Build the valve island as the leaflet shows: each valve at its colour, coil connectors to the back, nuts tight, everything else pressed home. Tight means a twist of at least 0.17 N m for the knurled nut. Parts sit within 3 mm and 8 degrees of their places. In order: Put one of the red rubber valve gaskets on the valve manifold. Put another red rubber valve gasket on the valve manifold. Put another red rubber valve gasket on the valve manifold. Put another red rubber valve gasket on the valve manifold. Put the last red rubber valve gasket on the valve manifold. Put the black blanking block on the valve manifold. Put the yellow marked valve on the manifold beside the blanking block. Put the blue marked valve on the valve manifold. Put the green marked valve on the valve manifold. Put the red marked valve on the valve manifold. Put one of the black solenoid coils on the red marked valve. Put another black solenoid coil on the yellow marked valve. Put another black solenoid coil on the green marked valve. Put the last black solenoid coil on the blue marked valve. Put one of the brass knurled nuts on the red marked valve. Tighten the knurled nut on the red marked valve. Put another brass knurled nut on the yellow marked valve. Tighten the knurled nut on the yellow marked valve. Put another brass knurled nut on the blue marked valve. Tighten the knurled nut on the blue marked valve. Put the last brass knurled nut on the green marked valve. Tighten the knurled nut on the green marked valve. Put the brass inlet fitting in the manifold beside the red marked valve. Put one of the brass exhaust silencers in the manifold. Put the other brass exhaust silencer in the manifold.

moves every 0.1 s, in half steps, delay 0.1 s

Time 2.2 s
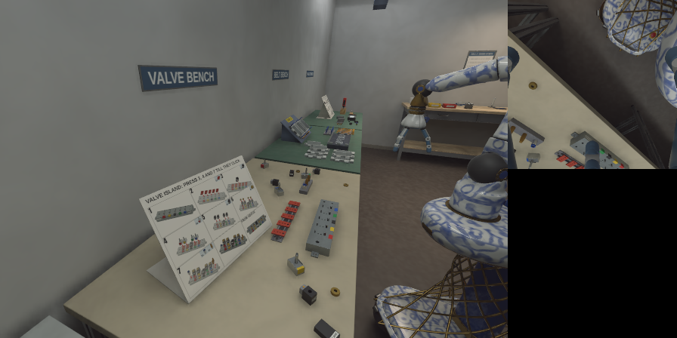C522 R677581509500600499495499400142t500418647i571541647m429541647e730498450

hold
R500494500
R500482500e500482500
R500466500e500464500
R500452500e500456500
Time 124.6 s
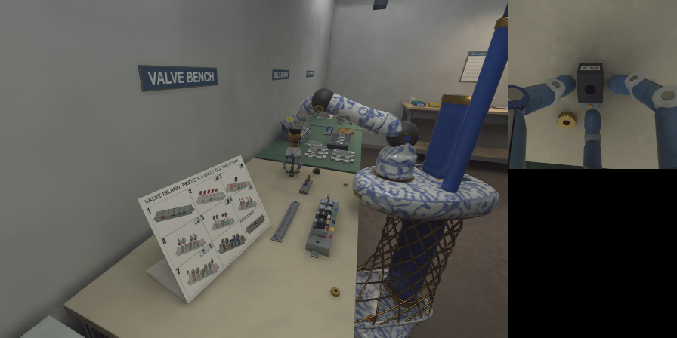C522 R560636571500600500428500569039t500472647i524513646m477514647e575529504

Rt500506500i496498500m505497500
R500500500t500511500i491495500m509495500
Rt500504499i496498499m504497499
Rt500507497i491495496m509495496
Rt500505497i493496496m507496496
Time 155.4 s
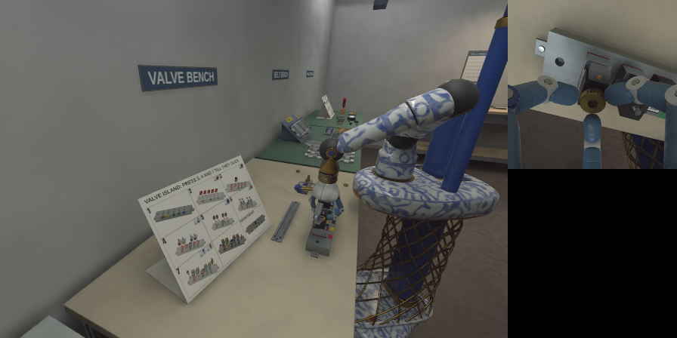C522 R562620423499600501548500588028t500478632i519510632m481511632e632517409

R499498503500388500500t500500501
R501498502500390500500
R500500500500388500500e484472525
R500500500500388500500
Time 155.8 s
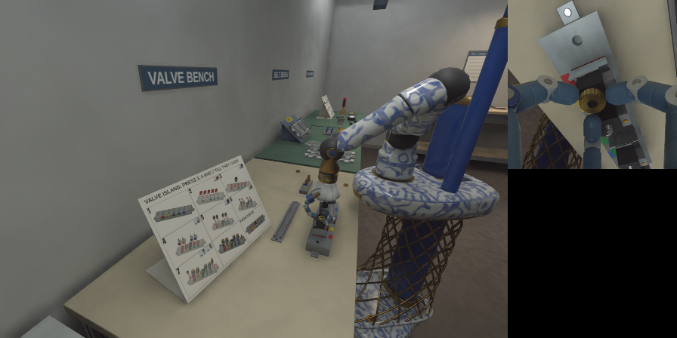C522 R562620423500600501467499594029t500478633i520511633m481511632e629510415

R500498500500390500500
R500498500500390500500e481476529
R500500500500390500500
R500500500500388500500
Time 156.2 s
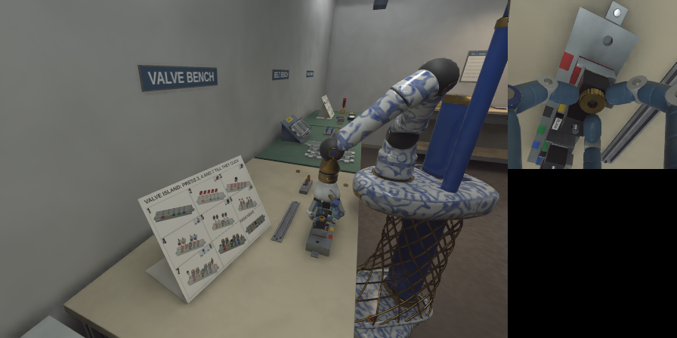C522 R563620423500600501408499540029t500478633i520511633m481511632e625505421

R498498501500388500500
R498498501500390500500e481484529
R500500500502390499500
R503500501502388499500
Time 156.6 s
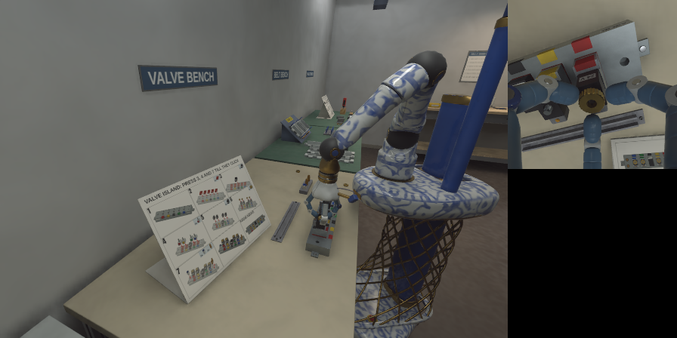C522 R562620423499600501409500459029t500478633i519511633m481511632e620500428

R501498502499390498500
R500500500499390498500
R499500498500388500500e482492526
R500500500500390500500
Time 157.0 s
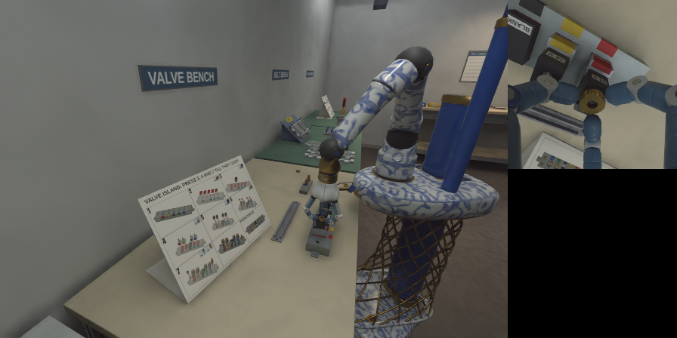C522 R563620423500600501469501405029t500478633i519511633m481511632e615497435

R501498502500388500500
R499498503500390500500
R500500500500390500500
R499500498500390500500e483496523
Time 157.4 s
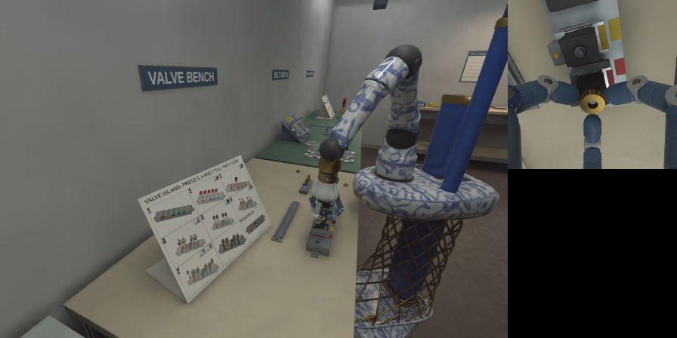C522 R563620423500600501550500413029t500478633i519511633m481511632e612495441

R500500500500390500500
R500500500500388500500
R501500502500388500500
R501500502500390500500
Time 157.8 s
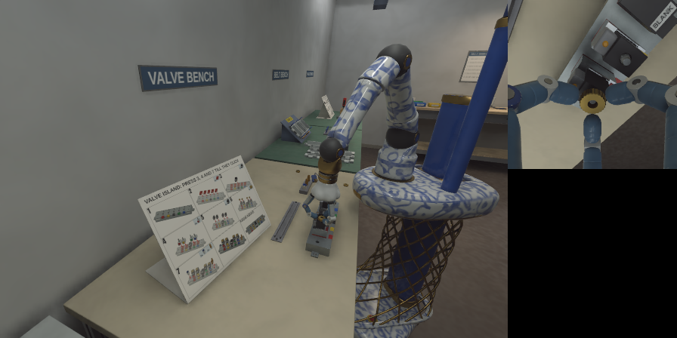C522 R563620423500600501598500478029t500478633i519511633m481511632e607494447

R500498500500398500500e476502537
R500498500500436500500
R498500501500476500500
hold
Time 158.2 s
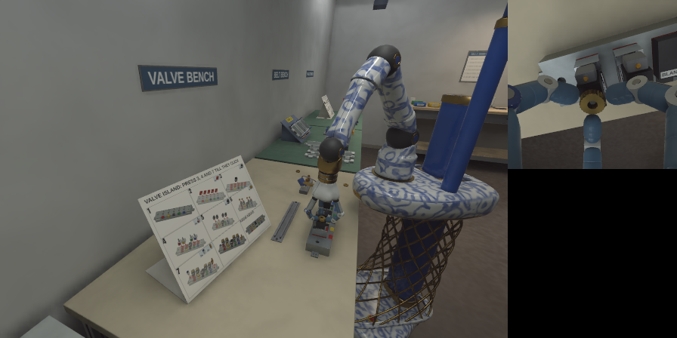C522 R563620423500600501593499537029t500478633i519511633m481511632e603494454

R500500500
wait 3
R503500501
hold
hold
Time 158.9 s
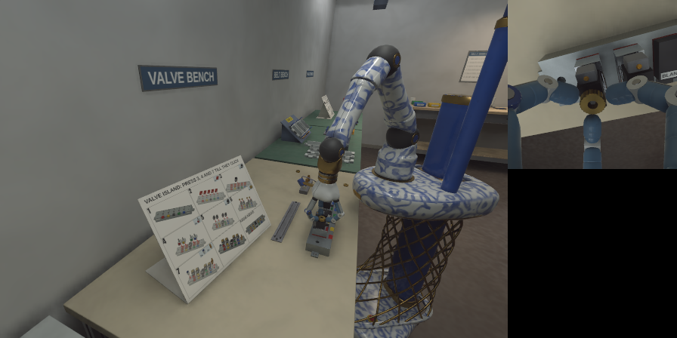C522 R563620423500600501593499537029t500478633i519511633m481511632e603494454

hold
Rt500505500i496498500m504498500
hold
Ri496498500m504498500
Rt500500499i498499499m501499499
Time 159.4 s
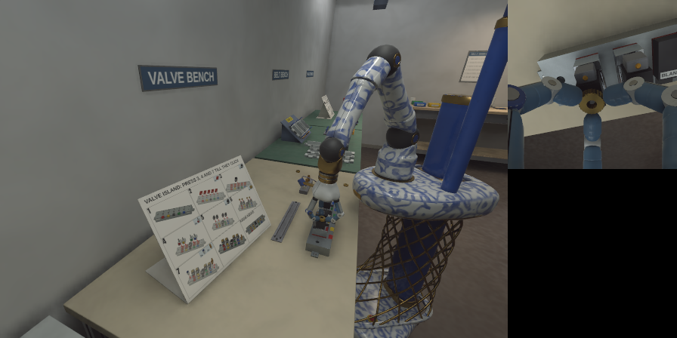C522 R563620423500600501593499537022t500481633i517510633m483510632e603494454

Rt500502497i496498497m503498497
Rt500504497i494497496m505497496
R500500500500526500500i495497496e496500506
R500500500500570500500t500503499i498498499m503498499
R500500500500602500500i498499499m502498500
R500500500500612500500
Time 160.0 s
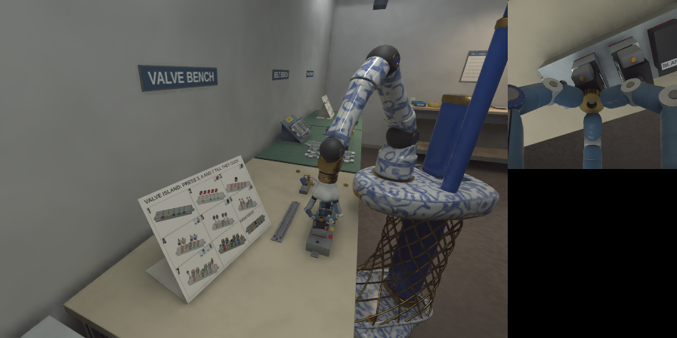C522 R563620423500600501599499514019t500482632i515508631m485509631e603494454

R501502502500614500500
R501502502500614500500
R500502500500614500500
R500502500500614500500e521504466
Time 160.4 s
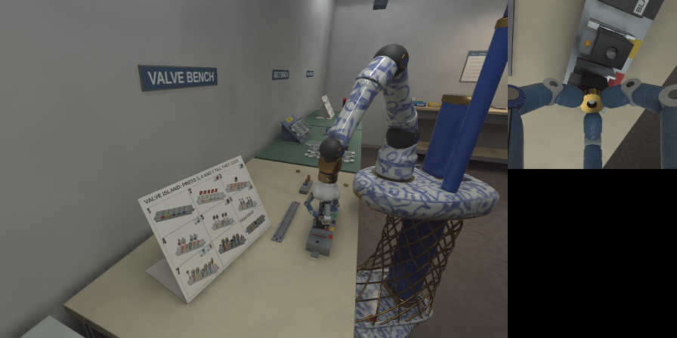C522 R563620423500600501577500436019t500482632i515509631m485509631e607494449

R501502502500614500500
R501502502500614500500
R501502502500614500500
R501502502500614500500e521510464
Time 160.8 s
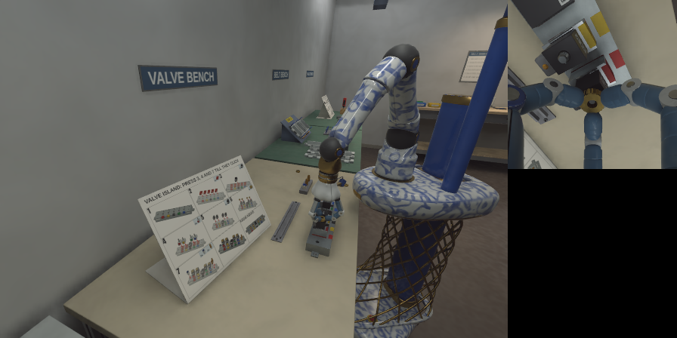C522 R563620423500600500502500400019t500483632i515509631m485510632e611495443

R501502502502614499500t500501500i497498499m502496499
R500502500500614500500
R501502502500614500500m502496498
R501502502500614500500t500502499e521516464
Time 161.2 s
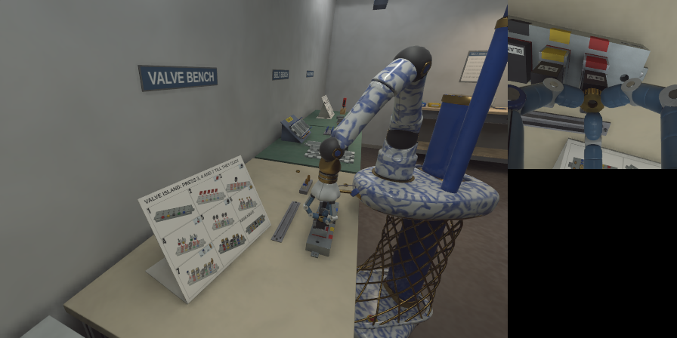C522 R563620423500600501426500432019t500482632i515508632m485509632e615497435

R501504502500614500500i497499498
R501504502500614500500
R503504501500614500500
R503502501500612500500e523524464
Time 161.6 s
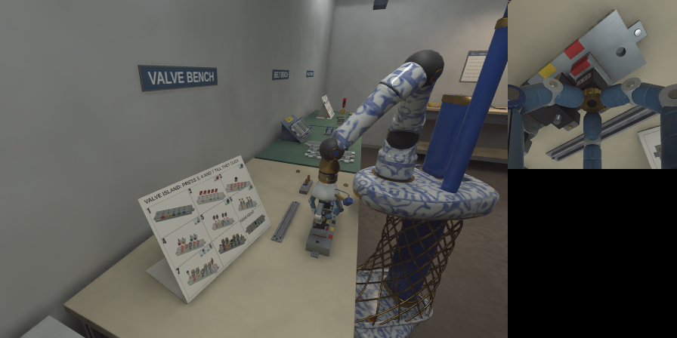C522 R563620423500600501401500511019t500482632i515508632m485509631e620500429

R503502501500614500500
R501502502500614500500
R501504502500614500500
R500504500500614500500e521530464
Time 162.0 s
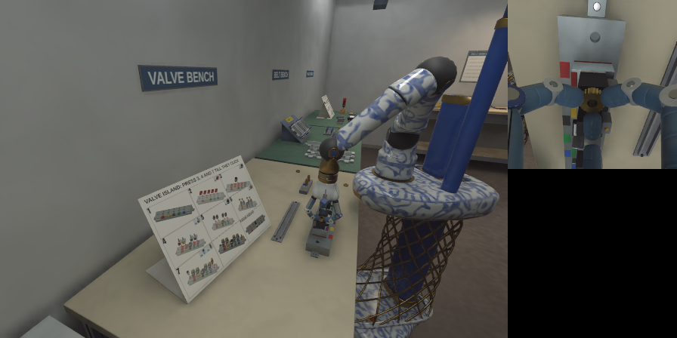C522 R562620423500600500442499582019t500482632i515508632m485509631e624504422

R502502499500612500500
R502502499500612500500
R503504501500614500500e518536468
R501504502502614499500
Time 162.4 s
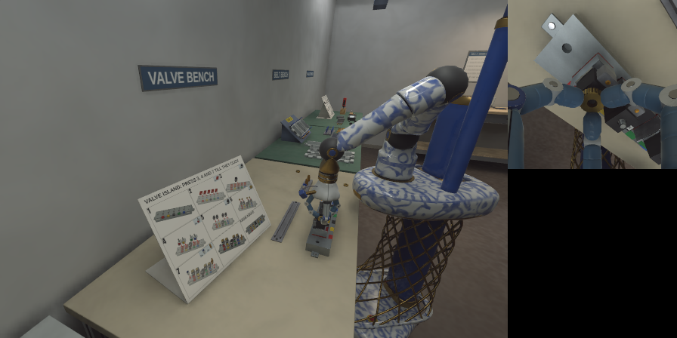C522 R562620423500600500523500597019t500482632i515508631m485509631e628510415

R500504500502614499500
R501504502500614500500e517540472
R501504502500614500500e518546470
R502504499502612499500
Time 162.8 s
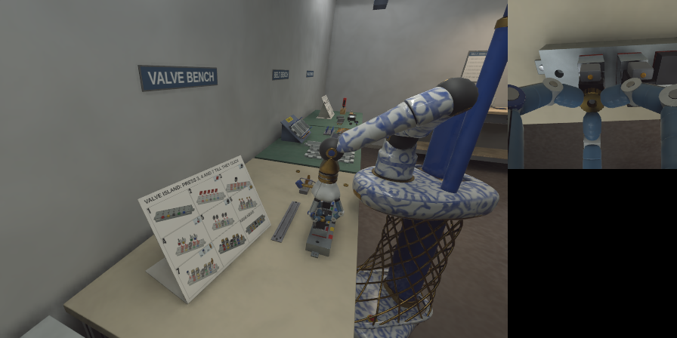C522 R562620423499600500589501546019t500482632i515508631m485508631e632518409

R500504500500588500500
R501504502500544500500
hold
hold
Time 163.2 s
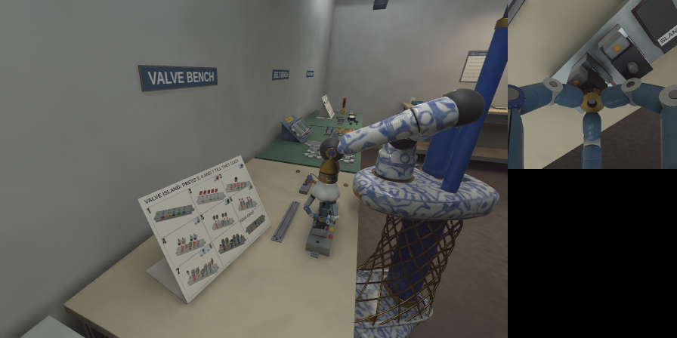C522 R562620423499600500599501487019t500482632i515508631m485508631e634523406

R501502502t500501499i498499499m502499499
R501502502499496498500t500501500i499500500m501499500
R501502502499482498500t500499500i501500500m499500500e497502499
R501500502502460499500t500498500i501501500m499501500
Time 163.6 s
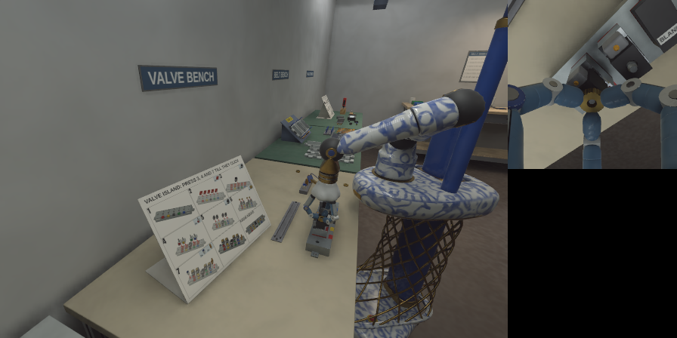C522 R562620423499600500599501487019t500482632i515509631m484508631e634523406

R502502499502428499500t500497500i503501500m498502500
R500502500500402500500t500497500m498502500
R500500500500388500500i502501500e488470519
R501498502500386500500i502501500
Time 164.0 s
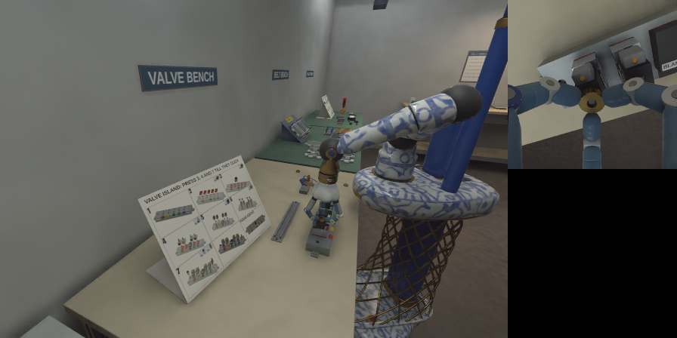C522 R562620423500600501594500535024t500479632i517510631m483510631e633520408

R500498500500388500500i502501501m499501501e489472521
R500500500500388500500t500499501m499501501
R500500500500386500500i501501501
R500498500500386500500m499501501e482470526
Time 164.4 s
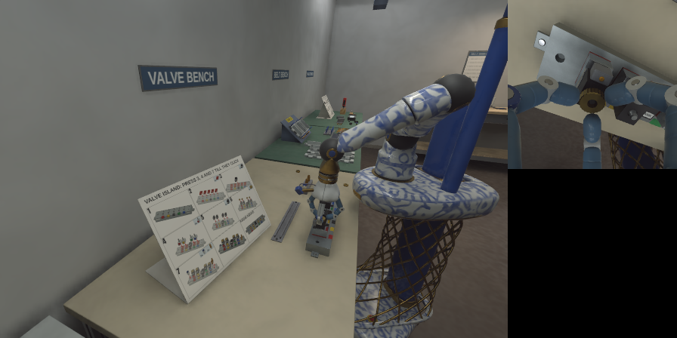C522 R562620423500600501536499593027t500478632i519511632m481511632e630513412

R501498502500388500500
R500500500500386500500
R500500500499386498500e481476529
R498498501499388498500
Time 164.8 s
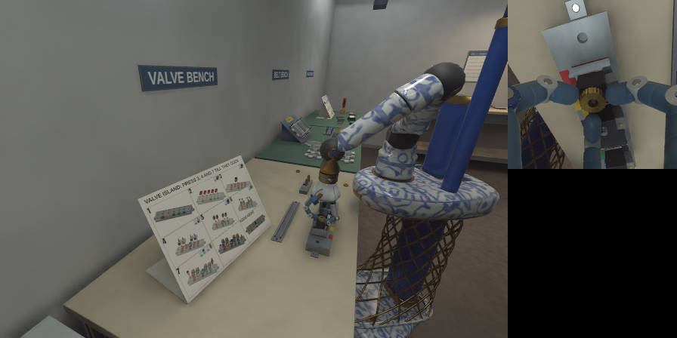C522 R563620423499600501453499588029t500477633i519511632m481511633e626506419

R500498500500388500500
R500500500500388500500
R500500500500388500500e480482531
R498500501500386500500
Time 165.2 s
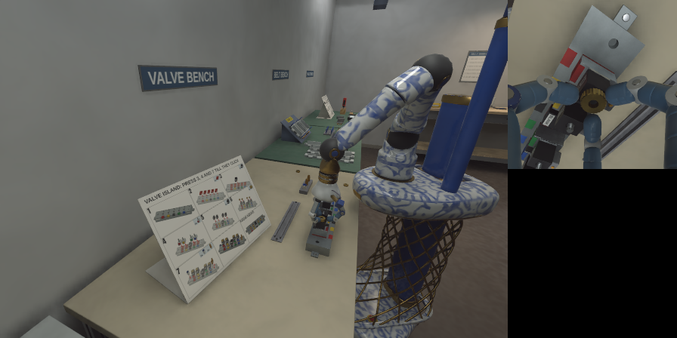C522 R563620423500600501403500525029t500477633i519511632m481511633e622502425

R501498502500386500500
R500498500500388500500
R500500500500388500500e480488527
R500500500501388497500
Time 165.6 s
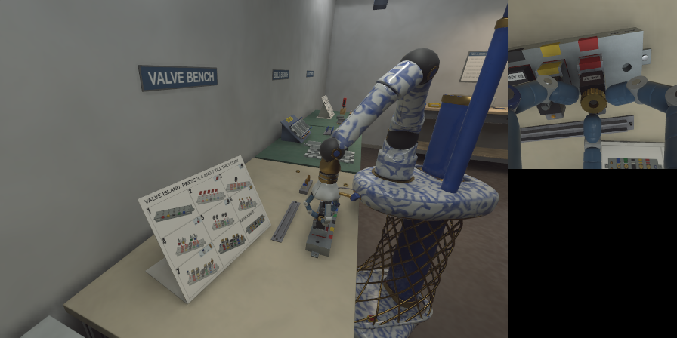C522 R563620423500600501417500444029t500477633i519511632m481511633e617498433

R500500500502386499500
R498498501500388500500
R500498500499388498500
R500500500499388498500e483494528
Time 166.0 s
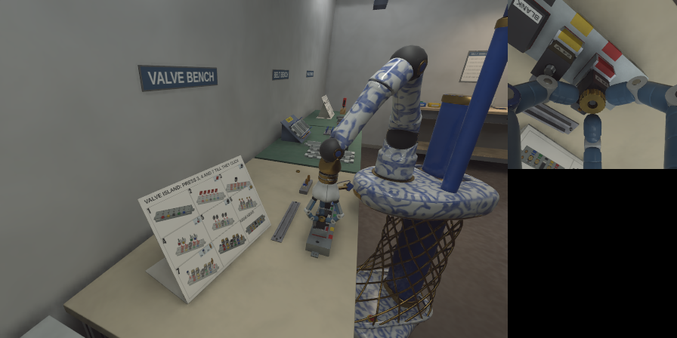C522 R563620423500600501487501401029t500477633i519511632m481511633e613495439

R500500500500388500500
R501500502500388500500
R501500502500386500500
R500500500500388500500
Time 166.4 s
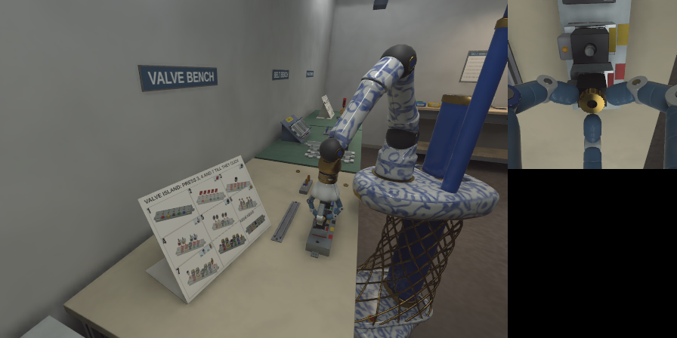C522 R563621423500600501565500424029t500477633i519511632m481511633e609494445

R500500500500388500500
R500498500500388500500e484500525
R500500500500388500500
R500500500500396500500e468504546
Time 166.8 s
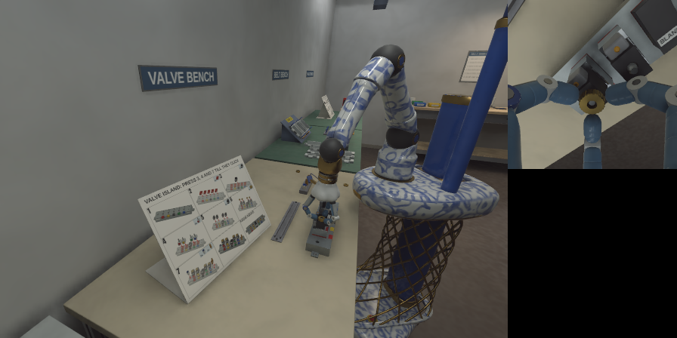C522 R563621423500600501600500499029t500477633i519511632m481511633e605494452

R500500500500436500500
R499500503500476500500
hold
hold
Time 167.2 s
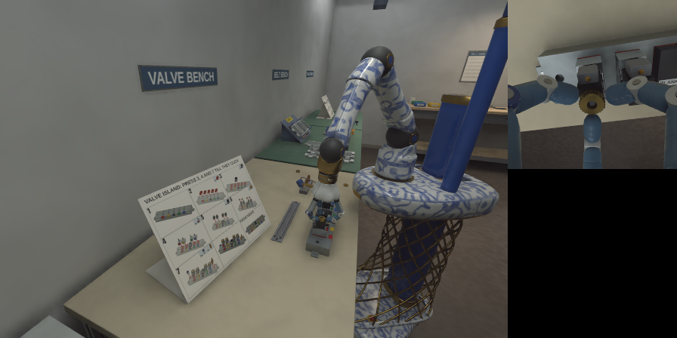C522 R563621423500600501588499547029t500477633i519511632m481511633e600495458

Rt500503500i498499500m502498500
Rt500505500i496498500m504497500
Rt500505500
Rt500501499i498499499m502499499
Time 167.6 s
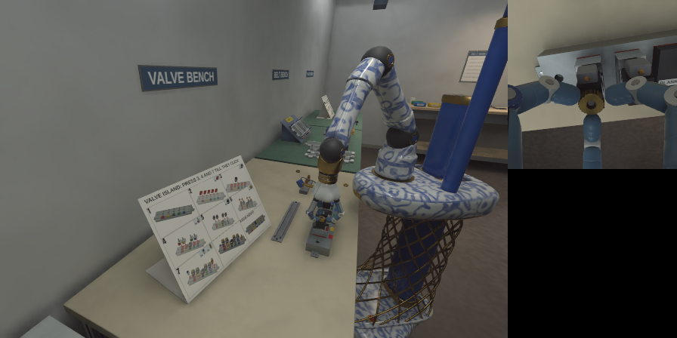C522 R563621423500600501588499547025t500480633i518510632m482510633e600495458

Rt500502498i496498498m504498497
Rt500503497i496497497m505497496
R500500500500508500500t500505498i495497497m506497497
R500500500500548500500t500503499i498498498m503498498
R500500500498590501500i498499499m503498499
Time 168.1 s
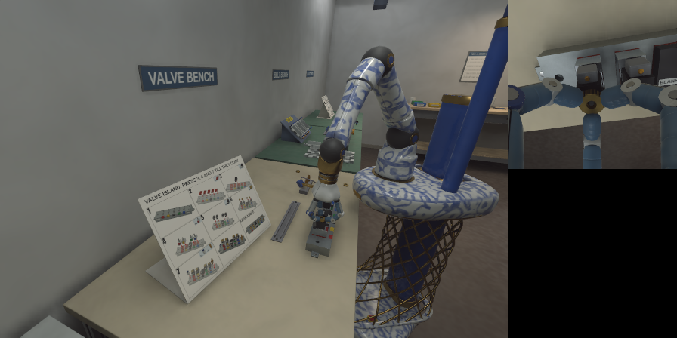C522 R563621423500600501589499545019t500482631i515508631m484509631e601495458

R500500500498610501500
R500500500500616500500i497499499
R500500500500616500500
R500500500500614500500
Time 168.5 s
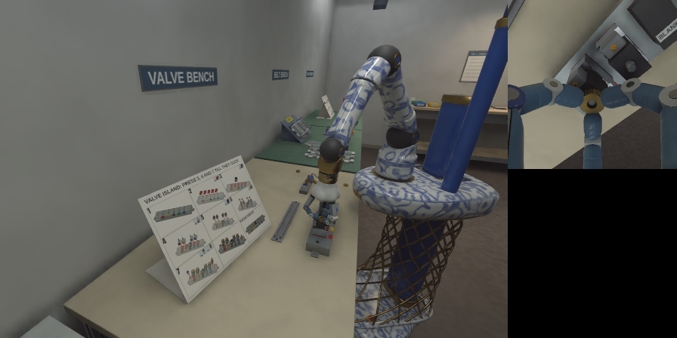C522 R563621423500600501596500472019t500482632i515508631m485509632e604494453

R500500500500614500500e521502466
R500502500500616500500
R500502500500616500500
R500502500500616500500m502497498
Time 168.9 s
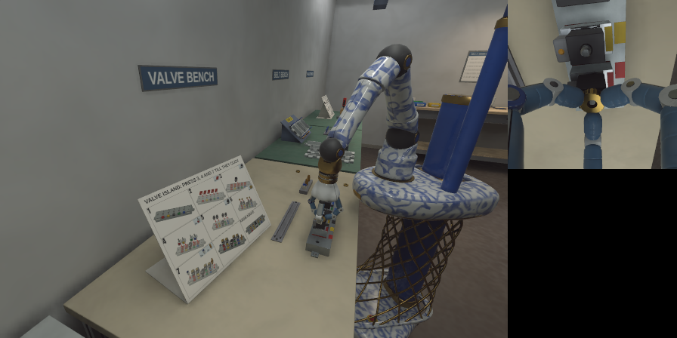C522 R563621423500600501542501409019t500482632i515508631m485509632e608494446

R500502500500614500500e521506466
R501502502500614500500
R501502502500614500500
R501502502500616500500
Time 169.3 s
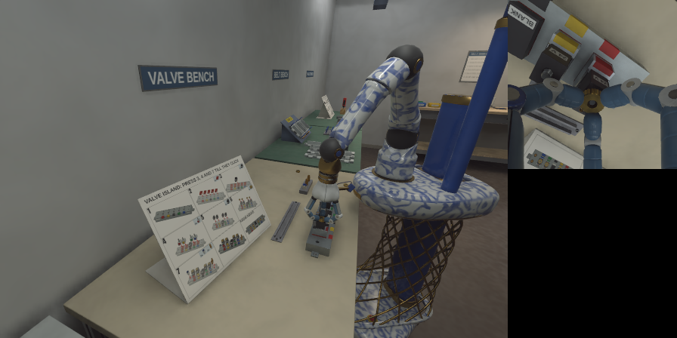C522 R563621423500600501458501409019t500483632i515508631m485509632e612495440

R501502502500614500500t500501500i496499498m502497499e521512464
R501502502500616500500
R501502502500614500500
R501502502500614500500
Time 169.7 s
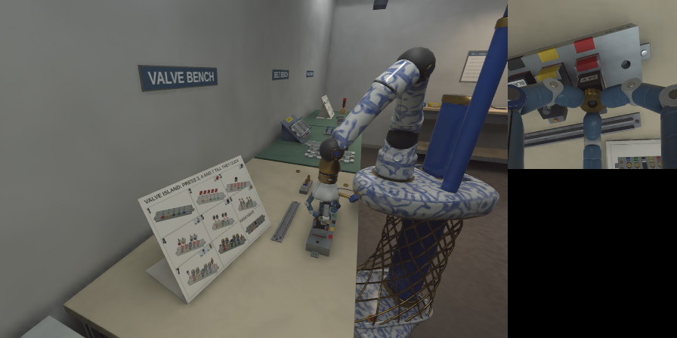C522 R563620423500600501404500473019t500482632i515509631m485509631e617498433

R501502502500614500500e523520464
R501502502500616500500
R501502502500616500500
R503502501500614500500t500502499
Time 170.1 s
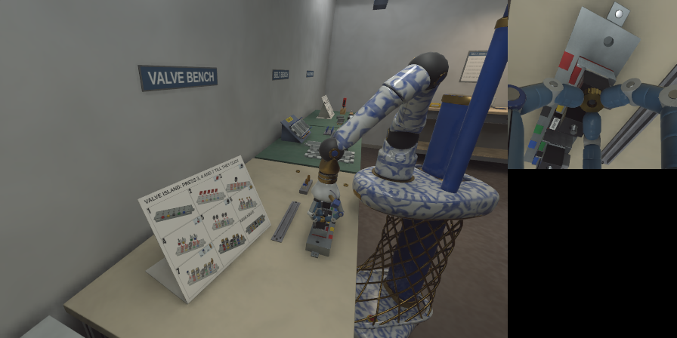C522 R562620423500600501417500555019t500482632i515509631m485509632e621501426

R503502501500616500500e523528464
R503502501500616500500
R503502501502616499500
R503502501502614499500
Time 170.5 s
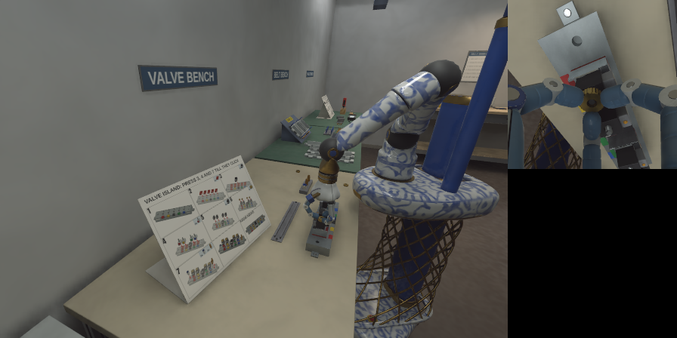C522 R562620423499600500488500599019t500482632i515509631m485508632e626507419

R503502501500614500500e520534469
R503502501500616500500
R500502500500616500500
R500502500500614500500
